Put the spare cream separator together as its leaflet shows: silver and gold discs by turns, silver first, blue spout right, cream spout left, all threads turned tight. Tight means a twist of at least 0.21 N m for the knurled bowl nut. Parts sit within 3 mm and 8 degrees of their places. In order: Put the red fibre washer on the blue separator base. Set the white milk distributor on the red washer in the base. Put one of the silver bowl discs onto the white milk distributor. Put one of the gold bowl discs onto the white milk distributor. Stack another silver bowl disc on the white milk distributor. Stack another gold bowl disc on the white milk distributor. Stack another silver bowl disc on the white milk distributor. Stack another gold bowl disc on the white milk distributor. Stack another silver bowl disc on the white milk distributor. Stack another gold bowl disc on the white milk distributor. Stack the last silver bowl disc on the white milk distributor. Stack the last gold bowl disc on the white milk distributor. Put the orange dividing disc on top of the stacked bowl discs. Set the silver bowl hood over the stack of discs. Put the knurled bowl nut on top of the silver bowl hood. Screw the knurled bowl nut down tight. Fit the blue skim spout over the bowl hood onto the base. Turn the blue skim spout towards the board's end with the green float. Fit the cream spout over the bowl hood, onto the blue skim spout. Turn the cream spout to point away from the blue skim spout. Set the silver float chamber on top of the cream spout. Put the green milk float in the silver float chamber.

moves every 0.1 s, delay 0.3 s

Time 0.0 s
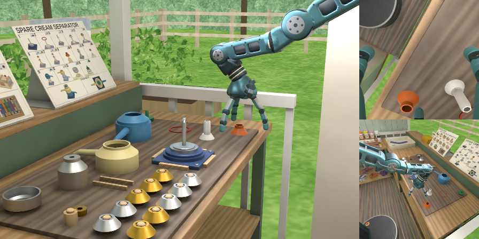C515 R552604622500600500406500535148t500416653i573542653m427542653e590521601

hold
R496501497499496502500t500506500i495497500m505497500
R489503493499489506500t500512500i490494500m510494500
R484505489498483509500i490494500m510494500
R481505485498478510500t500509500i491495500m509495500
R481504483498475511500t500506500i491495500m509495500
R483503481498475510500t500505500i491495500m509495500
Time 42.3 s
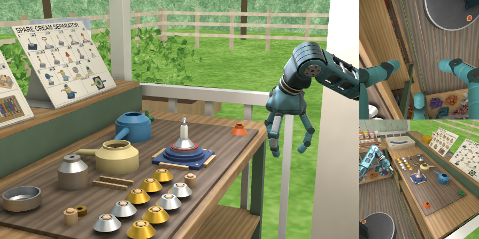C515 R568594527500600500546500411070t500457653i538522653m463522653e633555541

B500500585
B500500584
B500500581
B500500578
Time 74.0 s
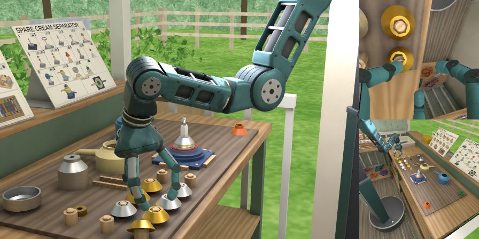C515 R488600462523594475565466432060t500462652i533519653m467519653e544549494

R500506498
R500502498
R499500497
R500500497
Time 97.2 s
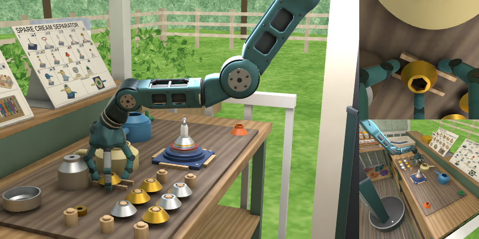C515 R456617532500600500591500458069t500457652i537522652m463521652e536547517

Rt500505500i496498500m504498500
Rt500505500i496497500m504498500
Rt500505500i499500500m504498500
Rt500505500m504498500
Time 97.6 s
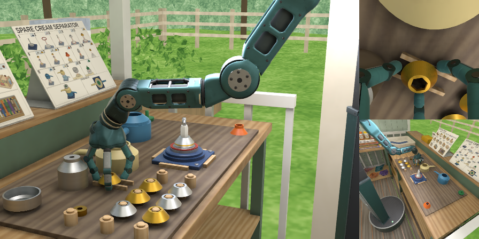C515 R456617532500600500591500458063t500461652i535520652m466520652e536547517

R500501499t500505500i501500500m504498500
Rt500501500i499499500m501500500
Ri496498499m502499499
R500500500
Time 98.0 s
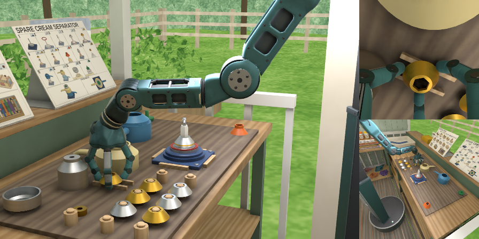C515 R456617532500600500591500458056t500466653i534520653m469518652e536547517

hold
Rm501500500
Rt500501499m501500500
Rm501500500
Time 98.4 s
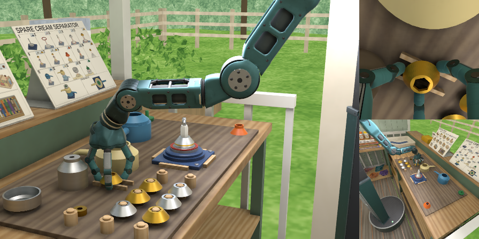C515 R456617532500600500591500458056t500466653i534520652m470518652e536547517

Ri497498500m502500500
Ri499499500m501500500
Rt500500501i499500500
Rt500499501i501500500m499501500
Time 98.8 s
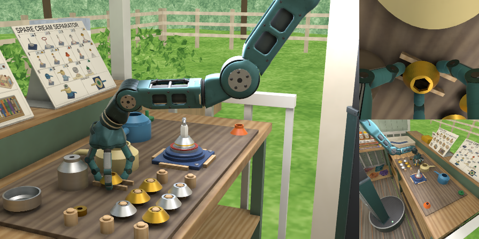C515 R456617532500600500591500458056t500466652i534520652m469518652e536547517

Rt500498501i502501500m498501500
Rt500497500i502501500m497502500
Rt500496500i503502500m497502500
Ri502501500
Rt500497500i501500500
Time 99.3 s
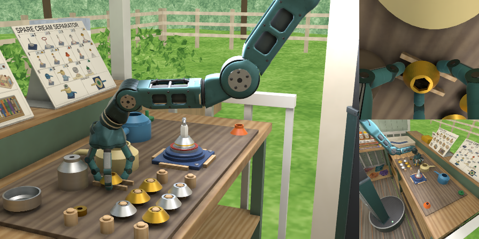C515 R456617532500600500591500458058t500465653i535520653m468518652e536547517

Ri498499500
hold
R501500500499498500500
R503499500499496500500
R503499501500495500500
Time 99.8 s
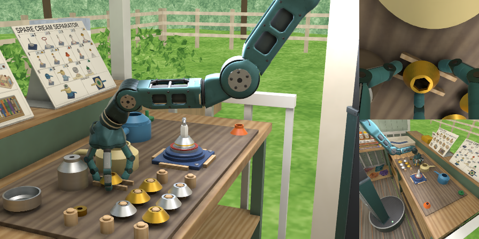C515 R456617532500600500591500458065t500461653i537521653m465520652e536547517

hold
hold
hold
hold
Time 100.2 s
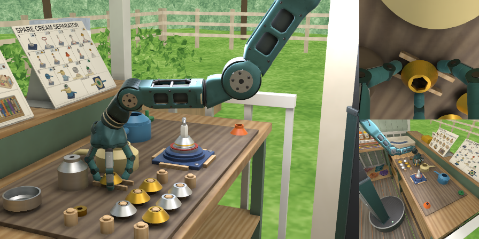C515 R457617532500600500593500462064t500460653i536521653m465520652e538547517

hold
Rt500506500i495497500m504497500
hold
Rt500506500
Ri499499500m504497500
Rt500503499i497498499m502499499
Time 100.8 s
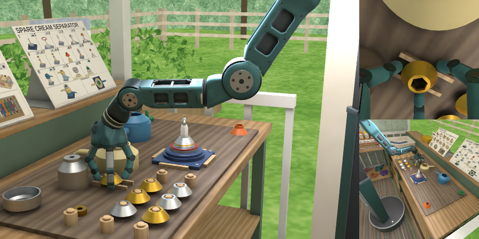C515 R457617532500600500593500463059t500463653i534519653m467519652e538547517

Rm502499499
hold
Rt500502499
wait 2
R501487500
R503474502500501500500
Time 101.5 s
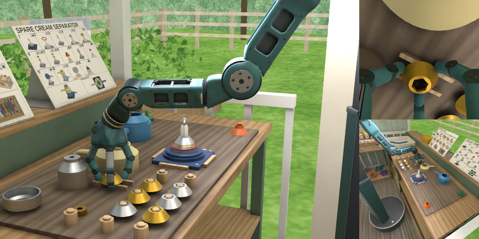C515 R457617532500600500593500463055t500465653i532518653m468518652e538547517

R512467512500504500500
R523466523500508499500
R530468529500511500500
R533472533500512500500
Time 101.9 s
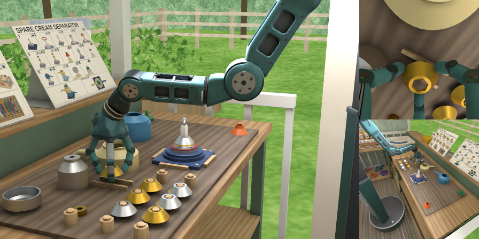C515 R458609533500600500592500462055t500465652i532518653m468518652e539548517

R535476535500513499500
R535478536500514499500
R535480536500515499500
R536481536500515499500
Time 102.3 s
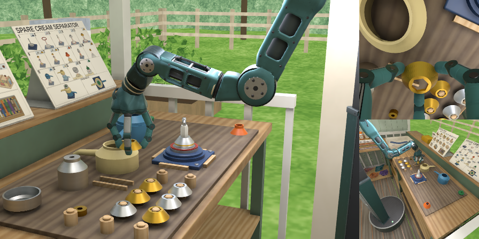C515 R470596546499600500585501447055t500465652i532518653m468518652e547552520

R537482537500516499500
R537484537500517500500
R537487538500517500500
R536491536500516499500
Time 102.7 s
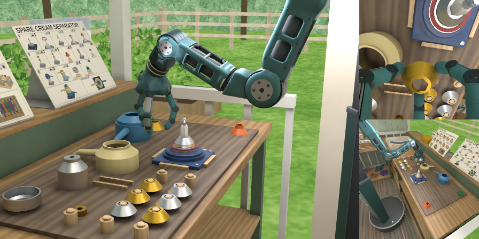C515 R486587562500600499571500430055t500465652i532518653m468518652e554554524

R529498529500513499500
R521504521500510499500
R511505511
R503502503501502499500
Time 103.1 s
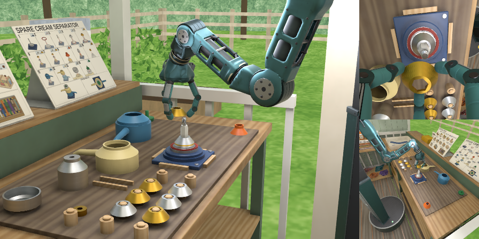C515 R501582578499600499552500415055t500465652i532518653m468518652e558554528

hold
hold
R500513500
R500525500
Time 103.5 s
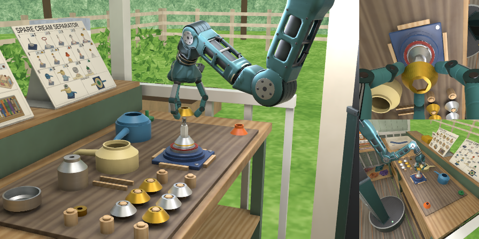C515 R505584582500600499546500411055t500465652i532518653m468518652e559554529

R500528500
R499524500500500500500
R500519500
R500514500
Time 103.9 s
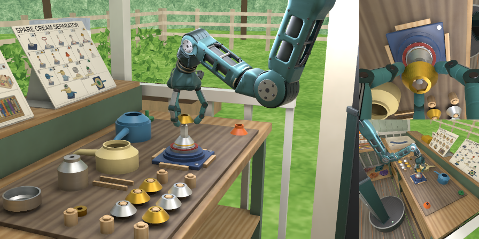C515 R505589582500600499546499411055t500465652i532518653m468518652e561555528

R500513500500500500500
R500514500
R500515500
R500514500
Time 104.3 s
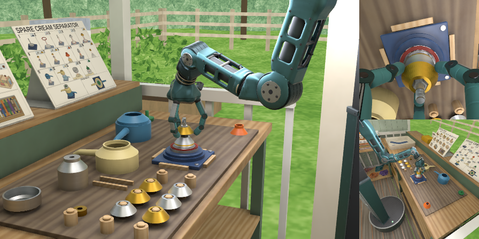C515 R505599582501600499546499411055t500465652i532518653m468518652e562556526

R500508499
hold
hold
hold
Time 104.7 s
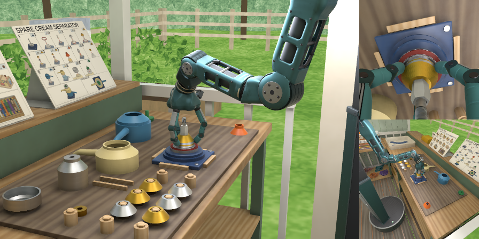C515 R505605582501600499546499411055t500465652i532518653m468518652e563556526

R500500500t500501500i499500500
Rt500501500m501500500
Rt500499500i501501500m499501500
Rt500498500i502501500m498501500
Rt500497500i502501500m497501500
Rt500497500i503502500m497502500
Rt500494500i504502500m496503500
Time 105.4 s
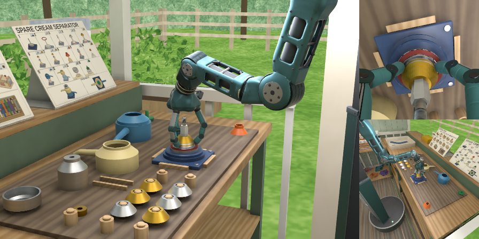C515 R505605582501600499546499411058t500464653i533519653m467519652e563556526

hold
Rt500496500
hold
R500493500
R500482500
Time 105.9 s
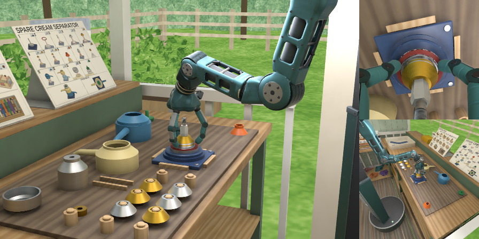C515 R505605582501600499546499411067t500458653i536521653m464521652e563556526

R496477490500502500500
R489480474500505500500
R484488460500507500500
R484496453500508500500
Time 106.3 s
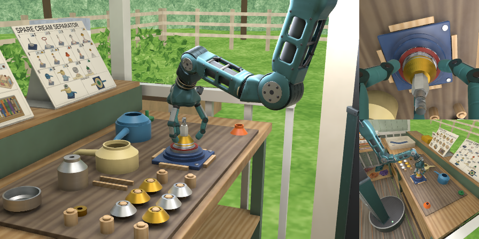C515 R505600582500600499545499411069t500457653i537521653m463521652e563556526

R486502450500509500500
R489505450500509500500
R492506450499509500500
R495508450499509500500
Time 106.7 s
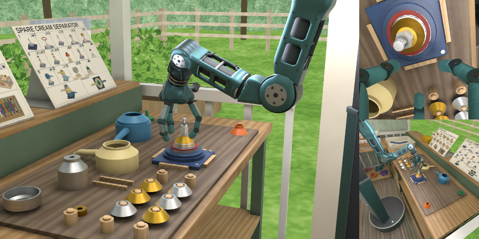C515 R499596564500600500536500407069t500457653i537521653m463522652e562556521

R498509450499509500500
R502510450500509500500
R505511450500510500500
R508512451499510500500
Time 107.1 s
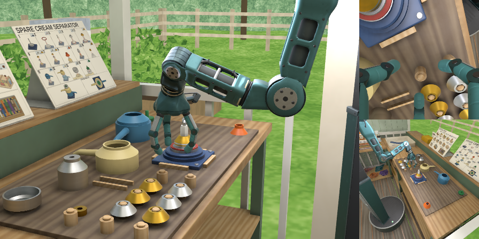C515 R496599542500600500522500403069t500457653i537521653m463522652e563557515

R510511457499509500500
R510509467499507500500
R507506479499505499500
R503503491
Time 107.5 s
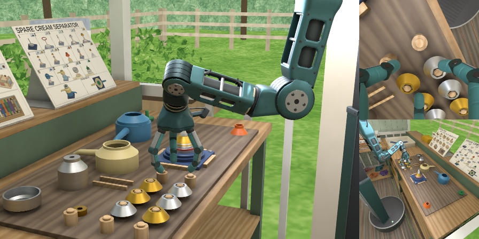C515 R499603521499600500508501400069t500457653i537521653m463522652e565557511

hold
hold
hold
R500510500
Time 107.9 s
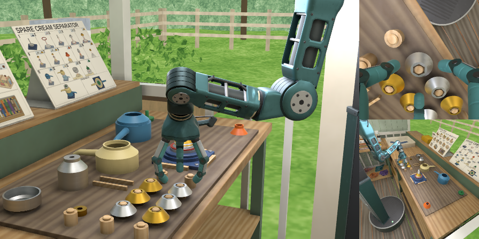C515 R502606513500600500502500400069t500457653i537521653m463522652e566557509

R500519500
R500521500
R499517500
R500513500
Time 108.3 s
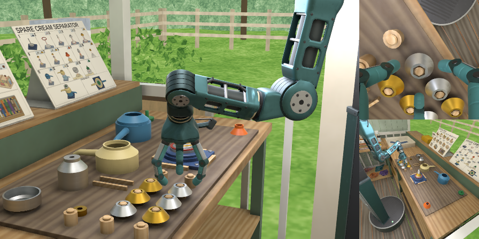C515 R502609513500600500502500400069t500457653i537521653m463522652e566557509

R500510500
R500506500
hold
hold
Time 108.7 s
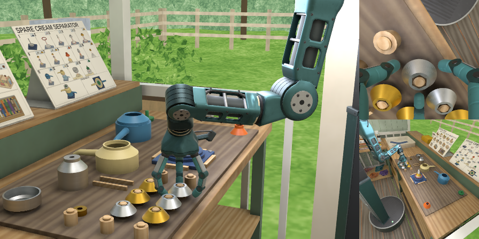C515 R502615513500600500502500400069t500457653i537521653m463522652e567558509

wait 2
Rt500505500i495497500m504498500
R500499500
Rt500505500m504498500
Rt500506500i495497500m504498500
Rt500506500i495497500m504498500
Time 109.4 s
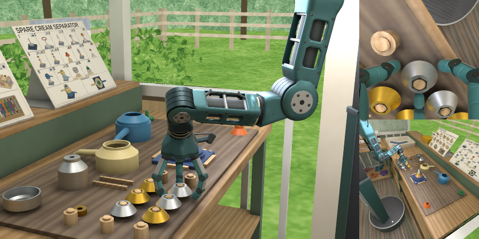C515 R502616513500600500502500400066t500459653i535520653m464521652e567558509

Rt500506500i495497500m504498500
Rt500502499i497498499m502499499
hold
hold
hold
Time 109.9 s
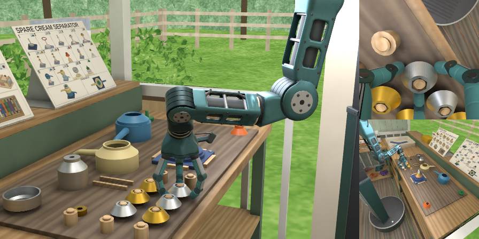C515 R502616513500600500502500400056t500464653i531518653m467519653e567558509

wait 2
R500486500
R499472502
R496465514500499500500
R492464528500498500500
R490466539500497500500
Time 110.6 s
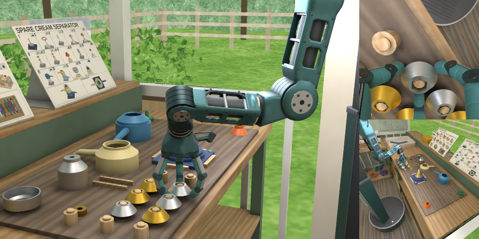C515 R502614513500600500502500400057t500464653i531518653m467519652e567558509

R491471545500497500500
R493475549500497500500
R496478551501497500500
R500480553501497500500
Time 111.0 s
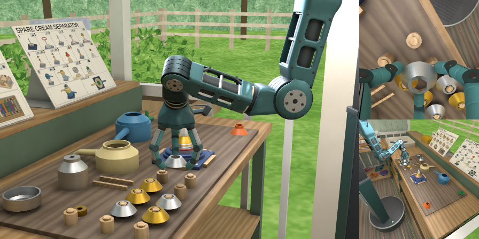C515 R499599524500600499505499400057t500464653i531518653m467519652e563557511

R504482553501496500500
R508484553501496500500
R510487553501497500500
R514489552501497500500
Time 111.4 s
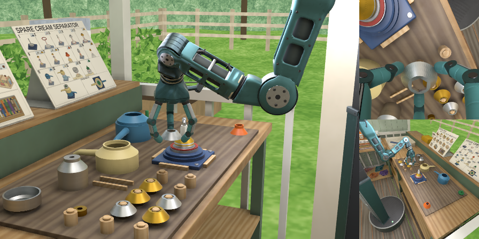C515 R496589546500600499510499400057t500464653i531518653m467519652e558556517

R517492550500497500500
R516499540500497500500
R512505528
R507505514
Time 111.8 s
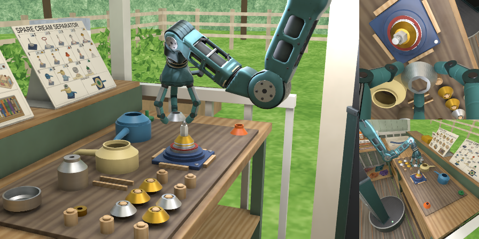C515 R500583569500600499515499401057t500464653i531518653m467519652e556554525

R502502504
R500501499501500500500
hold
R500502500
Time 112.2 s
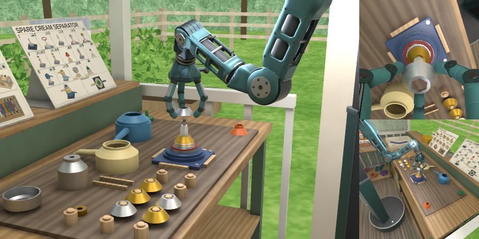C515 R505584582500600499518499402057t500464653i531518653m467519652e556553530

R500512500500498500500
R500522500500497500500
R500526500
R500524499500499500500
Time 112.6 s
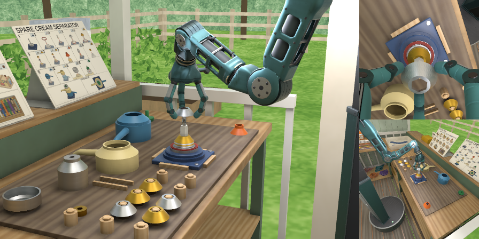C515 R505584582500600500518500402057t500464653i531518653m467519652e557554529

R500519499
R500514500
R500512500
R500513500
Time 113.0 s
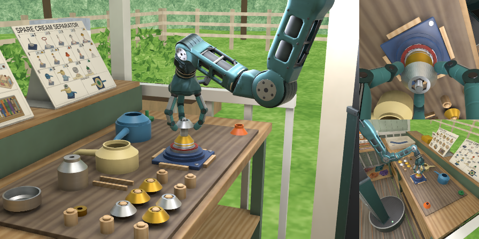C515 R505594582500600499521499402057t500464653i531518653m467519652e560555527

R500513500
R500512500
R500507500
hold
